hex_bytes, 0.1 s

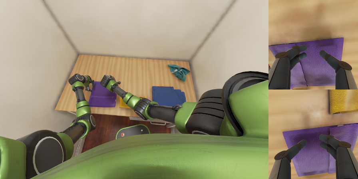R -200 844 422, -1 100 -6, -5 -6 -100, 35, tips 0 -27 145, 12 25 147, -12 25 147. L -411 844 431, -1 100 -6, 25 6 97, 34, tips 0 26 145, 12 -25 147, -12 -25 146. Base. Head -12 64. Camera 1722, 0 90 44, 100 0 0

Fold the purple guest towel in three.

80974A81F821802800B9E8008008008008008008008008008228B28117E88097FFBA8800800800800800800800800800800800800800800
